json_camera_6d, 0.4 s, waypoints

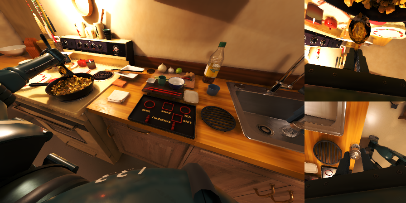R 410 64 280, 0 74 68, 8 68 -73, 28. L -596 -246 653, -63 -15 76, -72 47 -51, 8. Base. Head 20 42. Camera 421, 0 -74 -67
{"right": {"position": [0.410, 0.064, 0.280], "rotation": [0.997, -0.056, 0.061, 0.082, 0.676, -0.733], "gripper": 0.028}, "left": {"position": [-0.596, -0.246, 0.653], "rotation": [0.283, 0.870, 0.404, -0.724, 0.470, -0.505], "gripper": 0.008}, "base": [0.000, 0.000, 0.000], "head": [0.350, 0.735]}

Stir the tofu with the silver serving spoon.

{"right": {"position": [0.409, 0.063, 0.280], "rotation": [0.997, -0.054, 0.063, 0.082, 0.669, -0.738], "gripper": 0.019}, "left": {"position": [-0.595, -0.257, 0.643], "rotation": [0.289, 0.868, 0.404, -0.720, 0.475, -0.506], "gripper": 0.000}, "base": [0.000, 0.000, 0.000], "head": [0.350, 0.734]}
